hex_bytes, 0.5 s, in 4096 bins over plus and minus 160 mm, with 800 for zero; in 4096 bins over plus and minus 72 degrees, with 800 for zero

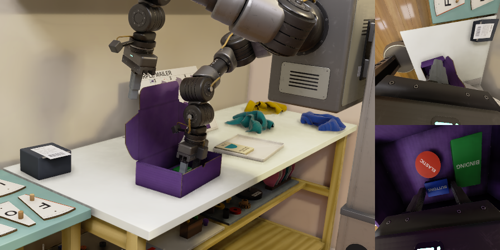R 38 567 1483, -9 99 5, 52 0 85, 63. L -129 277 1313, -14 99 9, -51 -15 85, 0. Camera 1390, 2 26 97, 100 -6 0

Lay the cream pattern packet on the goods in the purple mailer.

88A88F34D8038027FF0F2800800800800800800FF8
